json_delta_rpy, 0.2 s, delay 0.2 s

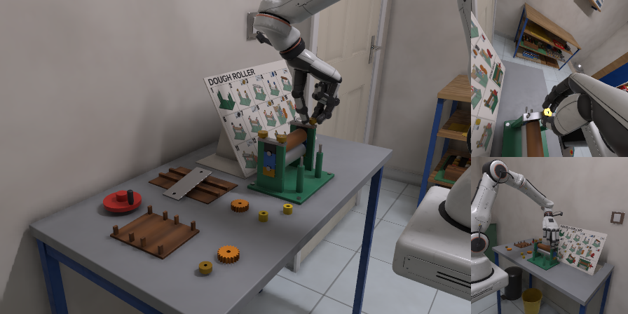R 515 -133 171, 0 0 -100, -57 -82 0, 15, tips 21 49 176, 34 84 177, 9 86 178, -15 61 79, -31 59 72. Base. Camera 51 881 496, 54 -76 -38, -81 -58 1

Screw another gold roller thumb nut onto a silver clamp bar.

{"arm": {"position": {"x": 1.5, "y": -0.4, "z": 0.6}, "rotation": {"roll": 0.1, "pitch": -0.6, "yaw": -10.2}, "grip": 0.00, "thumb": {"thumb_x": 0.1, "thumb_y": -3.6, "thumb_z": 1.1}, "index": {"index_x": 0.7, "index_y": 1.6, "index_z": 0.5}, "middle": {"middle_x": 0.1, "middle_y": 1.6, "middle_z": 0.4}}}
